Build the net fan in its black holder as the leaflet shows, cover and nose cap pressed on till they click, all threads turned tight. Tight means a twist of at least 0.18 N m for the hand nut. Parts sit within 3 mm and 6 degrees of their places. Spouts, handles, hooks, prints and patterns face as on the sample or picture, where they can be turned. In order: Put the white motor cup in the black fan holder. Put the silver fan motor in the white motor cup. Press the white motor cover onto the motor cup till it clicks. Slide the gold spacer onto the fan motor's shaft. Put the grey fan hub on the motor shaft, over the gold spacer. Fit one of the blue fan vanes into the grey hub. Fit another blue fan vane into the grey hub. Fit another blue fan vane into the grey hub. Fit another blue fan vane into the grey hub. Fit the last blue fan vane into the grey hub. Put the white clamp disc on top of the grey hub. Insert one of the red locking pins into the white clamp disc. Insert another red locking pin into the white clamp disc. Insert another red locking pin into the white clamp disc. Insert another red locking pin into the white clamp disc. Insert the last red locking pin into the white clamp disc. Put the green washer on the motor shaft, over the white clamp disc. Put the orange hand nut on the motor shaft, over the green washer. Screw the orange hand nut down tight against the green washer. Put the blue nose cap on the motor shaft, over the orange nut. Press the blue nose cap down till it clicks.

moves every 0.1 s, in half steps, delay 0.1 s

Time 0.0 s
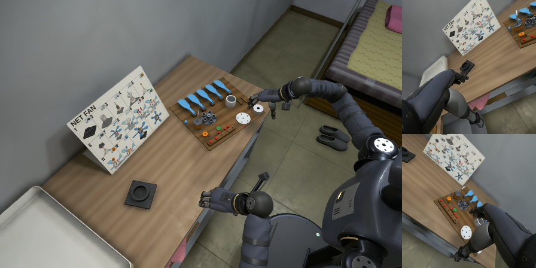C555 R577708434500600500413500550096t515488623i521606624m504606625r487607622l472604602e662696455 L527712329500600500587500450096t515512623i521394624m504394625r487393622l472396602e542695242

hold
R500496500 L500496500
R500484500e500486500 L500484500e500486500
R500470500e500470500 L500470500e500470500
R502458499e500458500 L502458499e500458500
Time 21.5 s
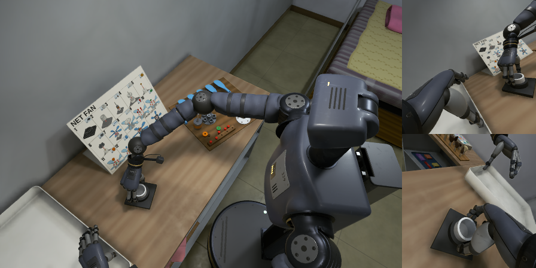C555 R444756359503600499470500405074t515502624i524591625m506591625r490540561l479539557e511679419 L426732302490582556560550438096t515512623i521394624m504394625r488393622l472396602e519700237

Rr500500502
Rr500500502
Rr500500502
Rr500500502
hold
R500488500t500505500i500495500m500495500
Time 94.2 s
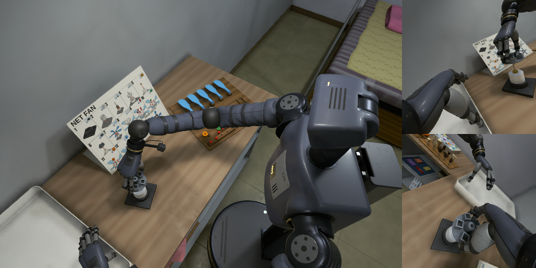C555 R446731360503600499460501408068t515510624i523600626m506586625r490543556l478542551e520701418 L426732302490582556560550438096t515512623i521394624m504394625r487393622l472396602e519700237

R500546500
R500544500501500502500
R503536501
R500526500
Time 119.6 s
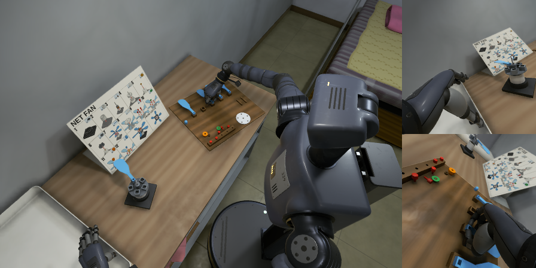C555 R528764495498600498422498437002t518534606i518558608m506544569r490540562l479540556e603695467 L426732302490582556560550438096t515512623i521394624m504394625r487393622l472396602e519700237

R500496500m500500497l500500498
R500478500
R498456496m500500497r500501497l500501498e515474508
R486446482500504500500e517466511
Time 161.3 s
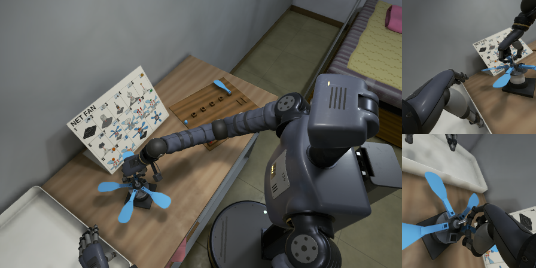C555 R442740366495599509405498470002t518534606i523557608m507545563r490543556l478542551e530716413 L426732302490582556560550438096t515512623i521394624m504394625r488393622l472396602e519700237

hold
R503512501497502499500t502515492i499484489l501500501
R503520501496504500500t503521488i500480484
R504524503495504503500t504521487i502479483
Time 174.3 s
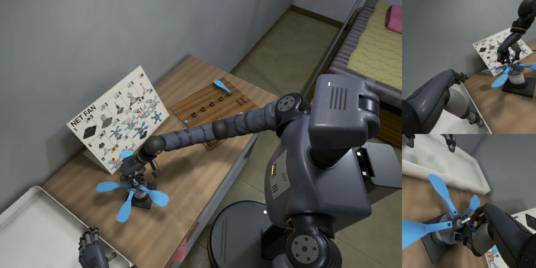C555 R441742367496600502406497467002t517535606i519558605m506545563r490543556l478542551e531716414 L427732302490582556560550438096t515512623i521394624m504394625r487393622l472396602e519700237

R504502500487500500500
R504502498488502499500
hold
hold
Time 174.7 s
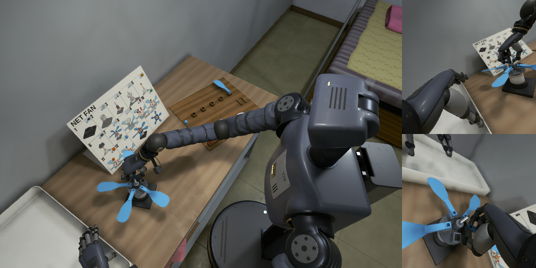C555 R442742366495600492405493468002t517535606i519558605m506545563r490543556l478542551e533718415 L426732302490582556560550438096t515512623i521394624m504394625r487393622l472396602e519700237

hold
hold
hold
R502502499491498496500t502515492i502489495
R503502501484498491500t502517491i502488494
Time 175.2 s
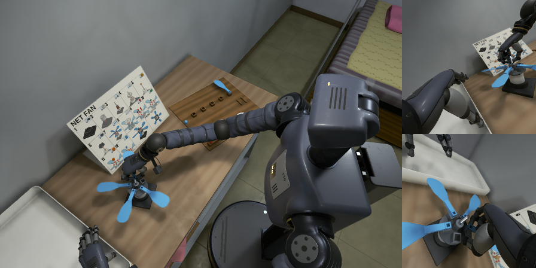C555 R442742366496600492405493468002t517535606i519558605m506545563r490543556l478542551e533718415 L426732302490582556560550438096t515512623i521394624m504394625r488393622l472396602e519700237

R501504502487500493500t502518490i502487493
R500506500i503487493
R502508499
R502510499
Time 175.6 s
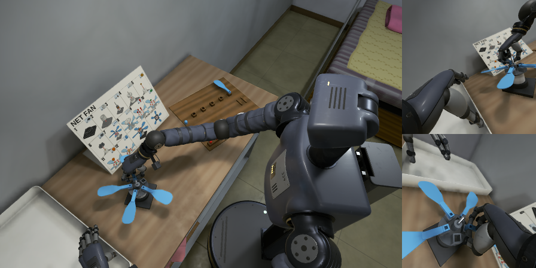C555 R442742366500599484405495468001t516536607i519558605m506545563r490543556l478542551e534718415 L426732302490582556560550438096t515512623i521394624m504394625r487393622l472396602e519700237

R501510502
R501512502
hold
R500508500
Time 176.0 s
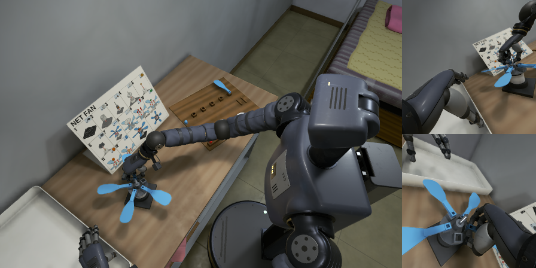C555 R442743366499599484405494468001t516536607i519558605m506545563r490543556l478542551e534719415 L426732302490582556560550438096t515512623i521394624m504394625r487393622l472396602e519700237

hold
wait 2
R500508500t505520487i504483489
R500512500t505521486
R500514500i504482489
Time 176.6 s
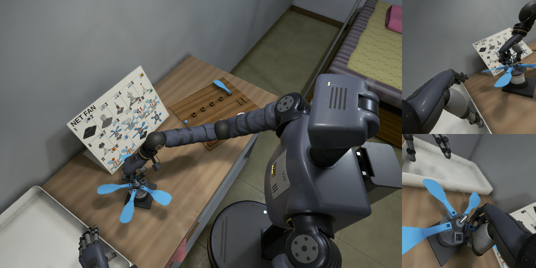C555 R442743366499599484405494468001t516536607i519558605m506545563r490543556l478542551e534719415 L426732302490582556560550438096t515512623i521394624m504394625r487393622l472396602e519700237

R500516500
R500520500
R500522500
hold
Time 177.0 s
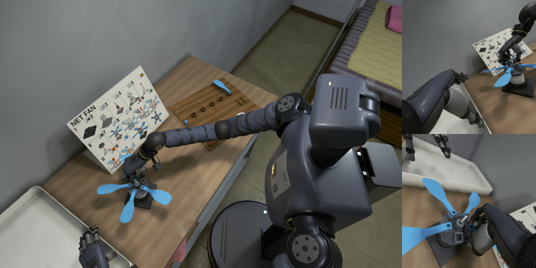C555 R442744366499599484405494468001t516536606i519558605m506545563r490543556l478542551e534719415 L427732302489582556560550438096t515512623i521394624m504394625r487393622l472396602e519700237

hold
R502516499
R502512499
hold
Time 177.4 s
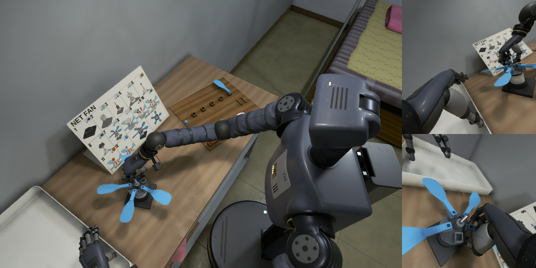C555 R442744366499599484405494468000t516536606i519558605m506545563r490543556l478542551e534719415 L427732302490582556560550438096t515512623i521394624m504394625r488393622l472396602e519700237

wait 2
R500506500t502511494i502490495
R500502500t499500500i500499500
Rt500498500i500501500
R500500500t500497500i499503500
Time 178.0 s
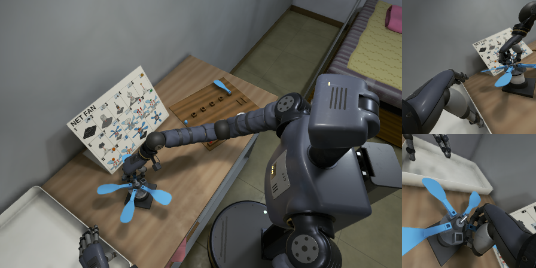C555 R442744366500599484405495468001t516535606i519558605m506545563r490543556l478542551e534719415 L426732302490582556560550438096t515512623i521394624m504394625r487393622l472396602e519700237

R500498500t500496501i499504500
R500494500t500496501
R500492500t500497500i499503500
R500492500
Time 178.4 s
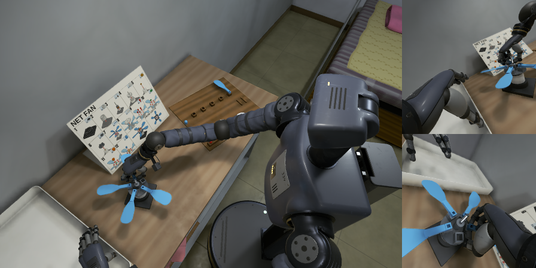C555 R442744366500599484405495468006t515532606i518561605m506545563r490543556l478542551e534719415 L426732302490582556560550438096t515512623i521394624m504394625r487393622l472396602e519700237

Ri500502500
hold
hold
hold
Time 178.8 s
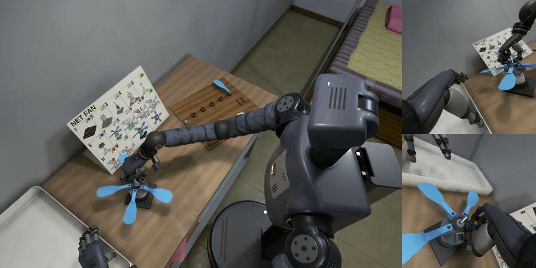C555 R442743366500599485405495468010t515530606i518564605m506545563r490543556l478542551e534718415 L426732302490582556560550438096t515512623i521394624m504394625r487393622l472396602e519700237

hold
R496496502505492502500
R494494501513484502500i500499500
R493494499516480505500
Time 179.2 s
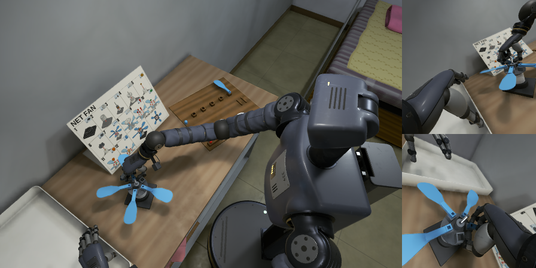C555 R442742366500599486406495466010t515530606i518564605m506545563r490543556l478542551e533718415 L426732302490582556560550438096t515512623i521394624m504394625r487393622l472396602e519700237

R495494498516480505500
R494494501516480505500
R495494503514482506500
R496494502509490504500
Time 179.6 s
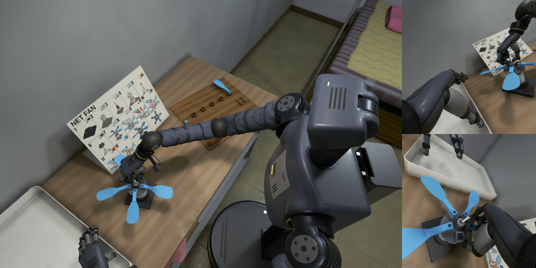C555 R441742366498600496411497454009t515530606i518563606m506545563r490543556l478542551e530715416 L426732302490582556560550438096t515512623i521394624m504394625r487393622l472396602e519700237

Ri499499499
hold
Ri500500498
Ri500500498
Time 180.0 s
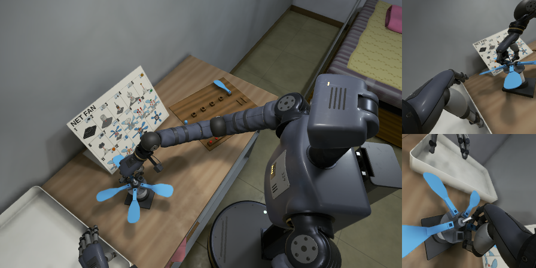C555 R440742366497600502415498448009t515530606i518563606m506545563r490543556l478542551e529714416 L426732302490582556560550438096t515512623i521394624m504394625r487393622l472396602e519700237

Rt502504500i499502501m500499511r500497510l501497509
Ri499503502
hold
Rt501503500
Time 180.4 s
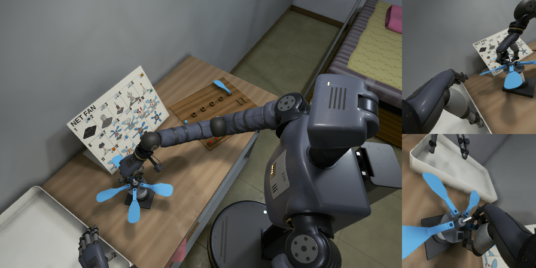C555 R440742366496600501415498448006t517533606i518565606m506543572r490540563l479539558e529714416 L426732302490582556560550438096t515512623i521394624m504394625r487393622l472396602e519700237

hold
hold
Rt500497500i500499500
Rt500500498i500496499m500500499r500501499l500501498
